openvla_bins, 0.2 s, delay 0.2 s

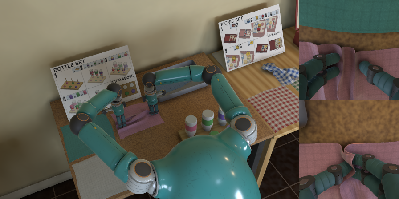R 13 63 1844, 6 68 73, 38 66 -65, 0, tips 0 -5 140, 12 7 144, -12 5 145. L -154 116 1805, 6 68 73, -37 -66 65, 29, tips 0 24 145, 12 -22 146, -12 -22 146. Base. Camera 1405, -6 -68 -73

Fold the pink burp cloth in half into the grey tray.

128 128 128 128 128 128 0 128 128 128 128 128 128 128 128 128 128 128 128 128 128 128 133 128 128 128 128 125 128 128 125 128 128 128 128
